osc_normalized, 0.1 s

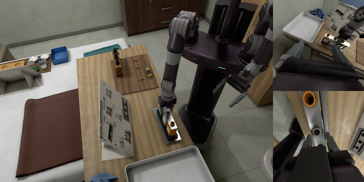R 458 -117 140, 0 1 -100, 74 -68 -1, 50. L 371 139 324, 75 -37 -55, -44 -90 0, 94. Base. Camera 1046 122 1062, -52 -39 -76, -54 84 -7

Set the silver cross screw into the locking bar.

[-0.001, 0.000, 0.016, 0.000, 0.000, 0.000, -0.07, 0.000, 0.000, 0.000, 0.000, 0.000, 0.000, -1.00, 0.000, 0.000, 0.000]
